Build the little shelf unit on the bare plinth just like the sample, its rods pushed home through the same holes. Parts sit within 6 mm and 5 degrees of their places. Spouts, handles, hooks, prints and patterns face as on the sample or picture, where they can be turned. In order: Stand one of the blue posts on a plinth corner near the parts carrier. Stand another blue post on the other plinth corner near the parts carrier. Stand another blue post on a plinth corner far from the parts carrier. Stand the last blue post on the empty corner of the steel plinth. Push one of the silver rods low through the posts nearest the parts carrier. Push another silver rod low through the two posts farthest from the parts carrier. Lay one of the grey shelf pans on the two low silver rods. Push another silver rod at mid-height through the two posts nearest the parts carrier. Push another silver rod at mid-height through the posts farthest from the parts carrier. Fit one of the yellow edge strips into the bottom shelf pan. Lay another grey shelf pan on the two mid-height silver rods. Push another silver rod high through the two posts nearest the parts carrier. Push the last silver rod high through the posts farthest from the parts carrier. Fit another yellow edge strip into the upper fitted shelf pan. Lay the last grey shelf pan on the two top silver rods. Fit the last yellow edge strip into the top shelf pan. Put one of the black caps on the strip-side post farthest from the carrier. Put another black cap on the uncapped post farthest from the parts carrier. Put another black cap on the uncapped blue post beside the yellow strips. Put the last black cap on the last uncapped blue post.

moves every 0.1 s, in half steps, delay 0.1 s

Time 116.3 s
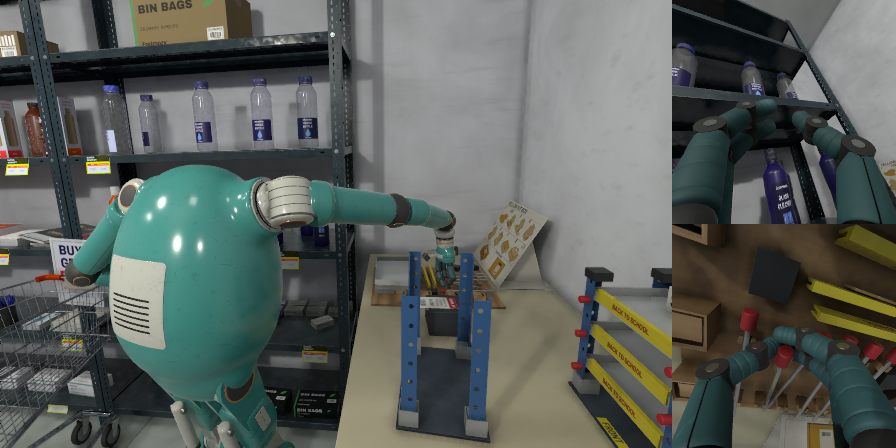C512 R594623561508599510477492597000t500490642i512498640m488508644e540545503 L398552572547417531582527450015t500517645i512485646m488485646e307586520

Rt500518491
Rt500517491
Rt500516492i500497499m500486494
Rt500510496i500503502m500492497
Rt500498501i500514505m500503501
Rt500491503i500520506m500510502
Rt500489503m500512502
Rt500489503i500511502
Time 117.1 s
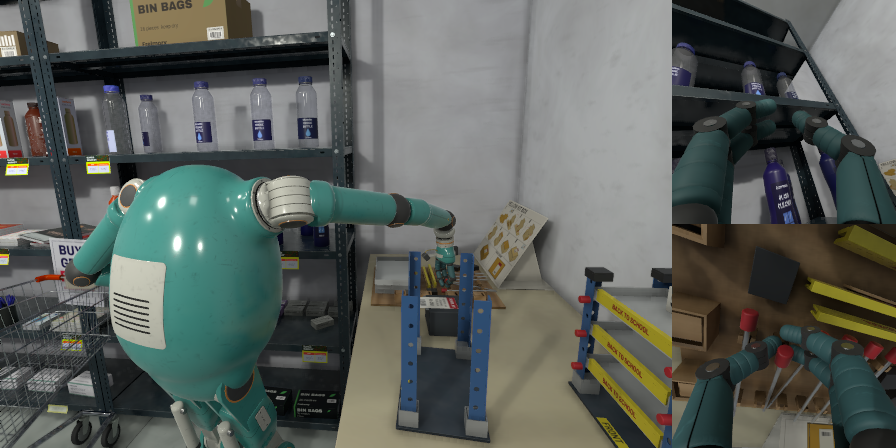C512 R594623562508599510477492597003t500488643i512508645m488510645e540545504 L398552572547417531582527450015t500517645i512485646m488485646e307586520

Rt500490503
Rt500490503m500502500
hold
Rt500499500
